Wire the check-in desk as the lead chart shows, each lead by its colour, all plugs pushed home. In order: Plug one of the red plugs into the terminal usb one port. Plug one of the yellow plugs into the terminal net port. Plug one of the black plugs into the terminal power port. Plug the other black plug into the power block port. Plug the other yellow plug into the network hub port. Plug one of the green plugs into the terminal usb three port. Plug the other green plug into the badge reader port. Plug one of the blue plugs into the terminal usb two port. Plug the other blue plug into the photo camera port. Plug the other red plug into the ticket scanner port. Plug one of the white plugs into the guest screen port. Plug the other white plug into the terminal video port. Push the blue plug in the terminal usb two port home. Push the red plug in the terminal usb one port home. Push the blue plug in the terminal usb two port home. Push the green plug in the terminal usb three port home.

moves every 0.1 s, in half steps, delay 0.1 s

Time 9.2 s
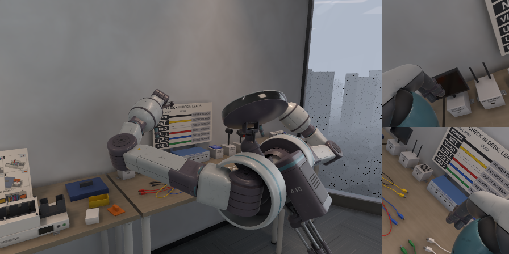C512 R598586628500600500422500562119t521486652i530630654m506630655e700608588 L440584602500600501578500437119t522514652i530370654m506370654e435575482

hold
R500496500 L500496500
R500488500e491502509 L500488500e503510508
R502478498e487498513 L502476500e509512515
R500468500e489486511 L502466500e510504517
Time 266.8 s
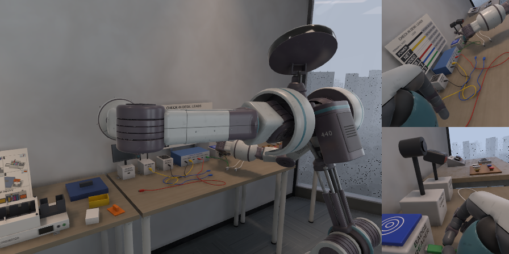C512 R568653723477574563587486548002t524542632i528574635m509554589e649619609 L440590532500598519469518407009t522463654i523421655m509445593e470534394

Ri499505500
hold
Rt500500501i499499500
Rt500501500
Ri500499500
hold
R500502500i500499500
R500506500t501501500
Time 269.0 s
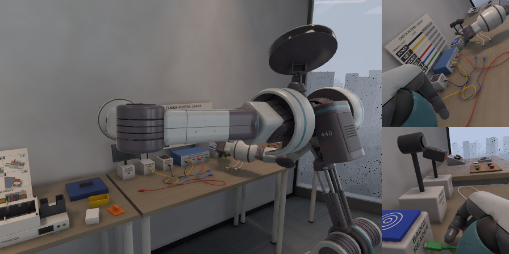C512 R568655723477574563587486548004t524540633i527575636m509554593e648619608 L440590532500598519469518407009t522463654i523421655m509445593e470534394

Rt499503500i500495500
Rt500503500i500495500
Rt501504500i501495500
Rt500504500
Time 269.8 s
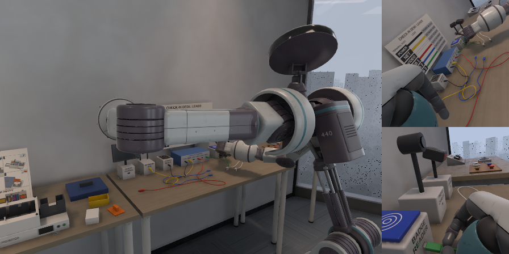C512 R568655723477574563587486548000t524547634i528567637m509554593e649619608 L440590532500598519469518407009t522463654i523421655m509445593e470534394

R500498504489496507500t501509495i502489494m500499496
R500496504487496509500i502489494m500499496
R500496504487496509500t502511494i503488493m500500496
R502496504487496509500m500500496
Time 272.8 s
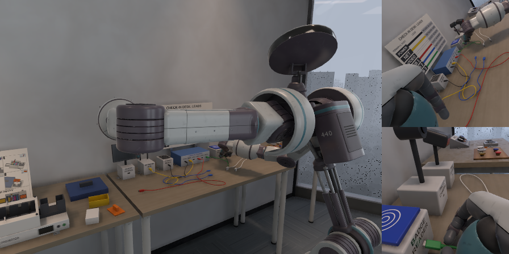C512 R568656723468580551585501552000t525546633i527571636m508554593e651619609 L440590532500598519469518407009t522463654i523421655m509445593e470534394

Rt500503500i501495500
Rt499504500i500495499
Rt500504500i500500499
Rt500501499i500497499
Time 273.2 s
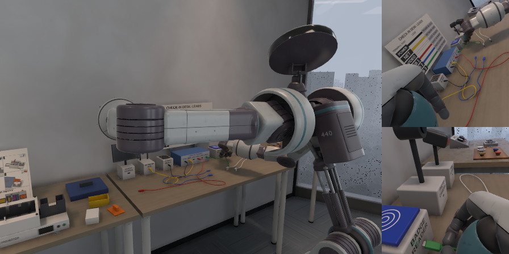C512 R568656723468580551585501552000t524548634i528567636m508554593e651619609 L440590532500598519469518407009t522463654i523421655m509445593e470534394

Rt501504497i501494497m500500498
Rt501506496i501491496m500499496
Ri502491495
Rm500500496
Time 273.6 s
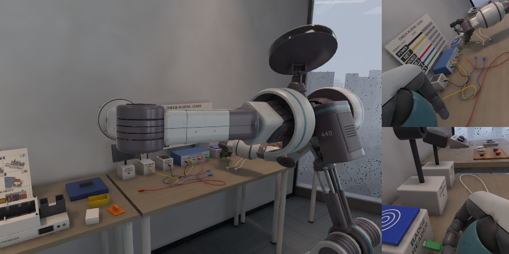C512 R568656723468580551585501552000t524548634i527567636m508554591e651619609 L440590532500598519469518407009t522463654i523421655m509445593e470534394

R498500502t501508496m500500496
Rm500500496
R498498504m500500496
hold
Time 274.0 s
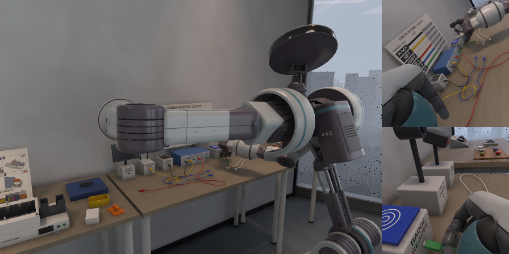C512 R568656723468580551585501552000t524548634i528567636m508554586e651619609 L440590532500598519469518407009t522463654i523421655m509445593e470534394

R498498504m500500496
R497498506
R495498506m500500497
R495498506m500501498
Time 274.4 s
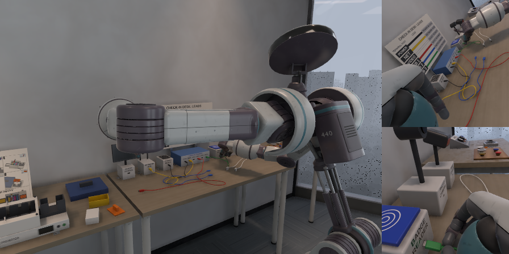C512 R568656723468580551585501552000t523548633i528567637m508554581e651619609 L440590532500598519469518407009t522463654i523421655m509445593e470534394

R500500500
R498500500m500502498
hold
hold
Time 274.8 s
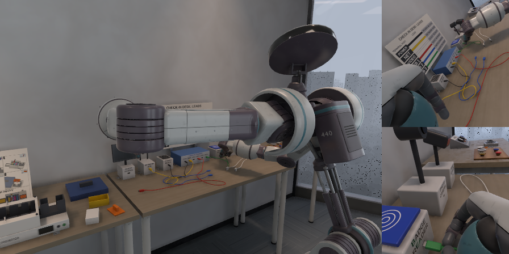C512 R568656723468580551585501552000t523548633i528567637m508556579e651619609 L440590532500598519469518407009t522463654i523421655m509445593e470534394

hold
hold
Rt502509496i501490494m500500501
R498498502t503511495i502488493
R498498504t503511494
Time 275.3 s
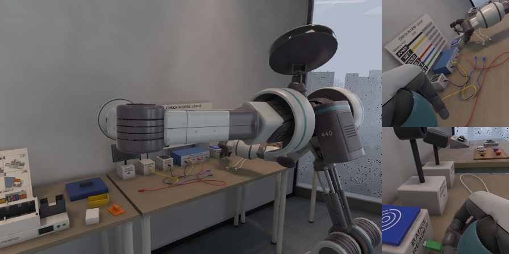C512 R568656723468580551585501552000t523548633i527567637m508556578e651619609 L440590532500598519469518407009t522463654i523421655m509445593e470534394

hold
R495496506i503487492
R495496508
R493494507m500500499
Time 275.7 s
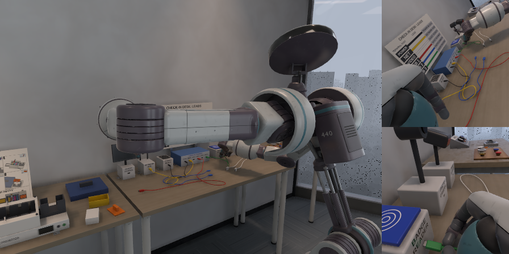C512 R568656723468580551585501552000t523548633i528567637m508556579e650619609 L440590532500598519469518407009t522463654i523421655m509445593e470534394

R493494509
R491494509
R491494509
R489492511
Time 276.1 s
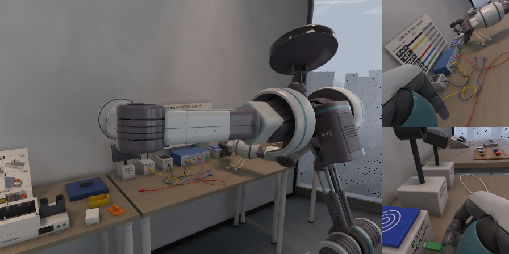C512 R568656724468580551585501552000t523548633i528567637m508556578e650619609 L441590532500598519469518407009t522463654i523421655m509445593e470534394

hold
R498502500500500500500
R498504500 L498502502
hold
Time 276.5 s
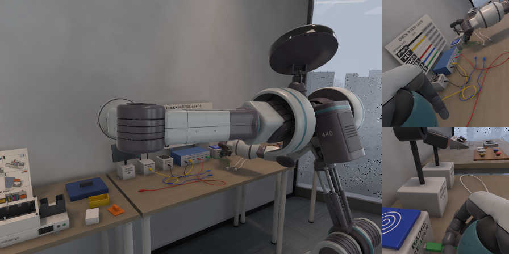C512 R568656724468580551585501552000t523549632i528568637m508556578e650619609 L440590532500598519469518407009t522463654i523421655m509445593e470534394

hold
hold
hold
hold
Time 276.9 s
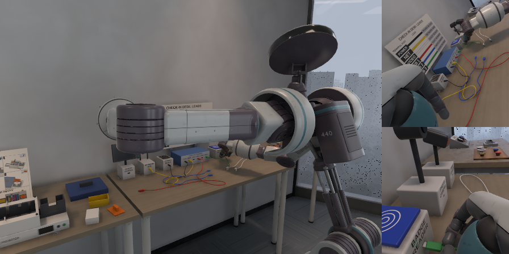C512 R568656724468580551585501552000t523549632i528568637m508556578e650619609 L440590532500598519469518407009t522463654i523421655m509445593e470534394

R496496500496502498500
R494492497491506493500
R492490497489508493500
R492488499487508493500
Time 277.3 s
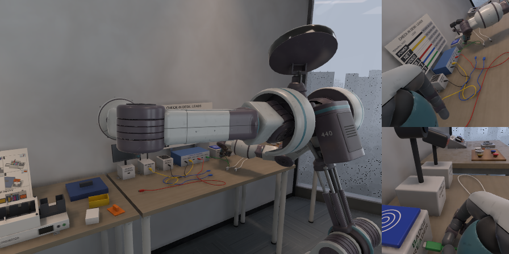C512 R568655723472583548587501549000t523549632i528568637m508556578e648618609 L440590532500598519469518407009t522463654i523421655m509445593e470534394

R492488499487506491500
R494488497489506491500
R492492497
R494494499498502498500
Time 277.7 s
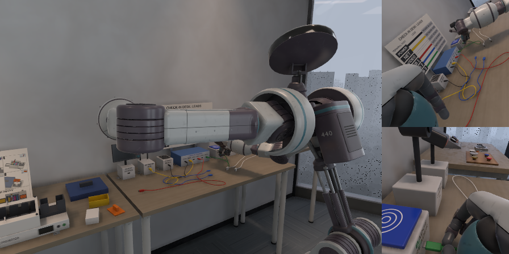C512 R568654722479588542589500545000t523549632i528568637m508556578e641614611 L440590532500598519469518407009t522463654i523421655m509445593e470534394

hold
R498496500
hold
hold
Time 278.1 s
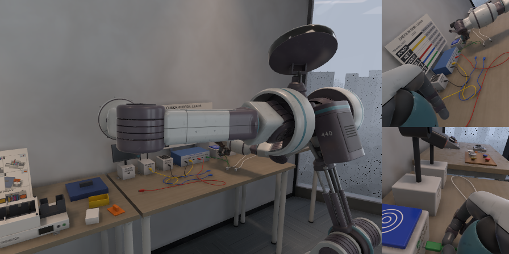C512 R568653722480588542590499544000t524549632i528568637m508556578e640613611 L440590532500598519469518407009t522463654i523421655m509445593e470534394

R496498502502500502500
R493500505506500505500
R491498507506498505500
R489496509
R487492509498500498500
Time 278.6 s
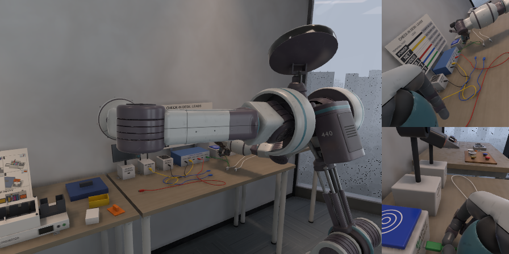C512 R568654723478587544590500544000t523549632i528568637m508556578e640614611 L441590532500598519469518407009t522463654i523421655m509445593e470534394

R487490509492500495500
R487490511493498493500
R489496509494498495500
R489500507
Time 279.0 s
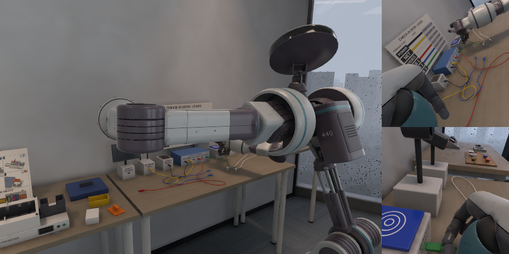C512 R567652723481589541590499544000t523550632i528568637m508556578e637612612 L440590532500598519469518407009t522463654i523421655m509445593e470534394

R489500509504498502500
R489502509506498505500
hold
hold
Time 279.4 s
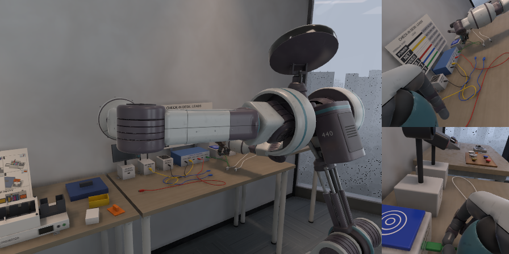C512 R567653723480589542590500544000t523549632i528568637m508556578e638612612 L441590531500598520469518407009t522463654i523421655m509445593e470534394

R496502504t502509496i502488492m500499501
R494500503t502501498i501496495m500499506
Rt501492501i499507497m500499507
R494498501t501487503i499511498m500498510
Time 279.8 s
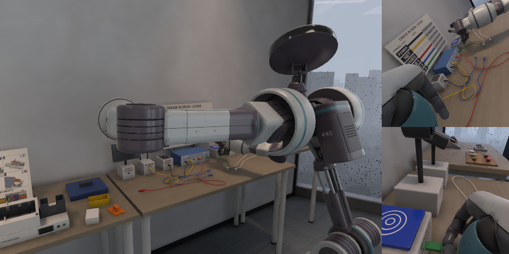C512 R567653723480589542590500544000t523550632i527568637m508555580e638612612 L440590532500598519469518407009t522463654i523421655m509445593e470534394

R496498500t500487502i498511499m500499509
R500496496t500493501i499508501
R505484490i500502500m500501504
R510464483
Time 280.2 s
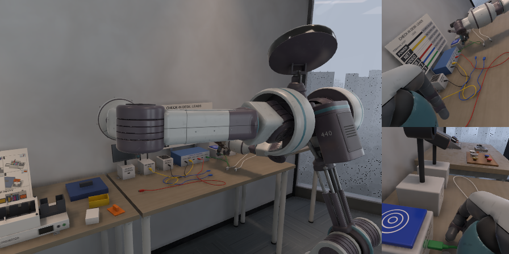C512 R566652723480589542590500544010t524537633i526580635m508554591e638612612 L440590532500598519469518407009t522463654i523421655m509445593e470534394

R522436466i500499500
R535416451500496498500t500501499e564508504
R541418448501476490500e590502507
R545436452498458482500e608494509
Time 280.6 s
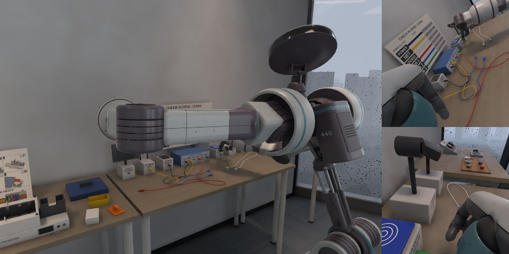C512 R572637715479588542588498547010t524537633i526580635m508554593e652614612 L440590532500598519469518407009t522463654i523421655m509445593e470534394

R544450460498446476500e616486510
R546460466499442474500e620478506
R543464470501440474500e622470504
R543464470502438476500e623460500
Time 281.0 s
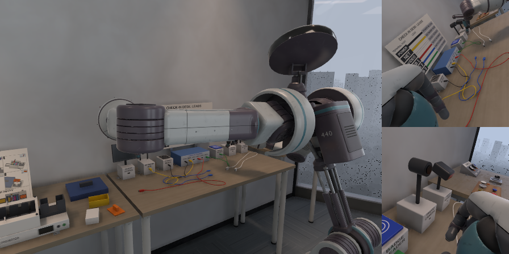C512 R581627706481592535561484577010t524537633i526580635m508554593e677610614 L440590532500598520469519407009t522463654i523421655m509445593e470534394

R543472468502436476500e623456496
R545468472504436476500e621446492
R545472472506438477500e622440488
R545468472508438479500e620428484
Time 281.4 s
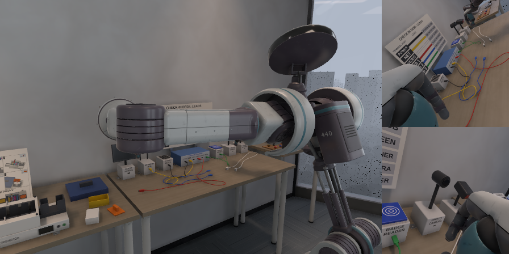C512 R590621699485594530516472595010t524537633i526580635m508554593e702599613 L440590532500598520469519407009t522463654i523421655m509445593e470534394

R545474470508436481500e617422480
R547472471508436483500e615412475
R549472471506436484500
R551470471505434486500
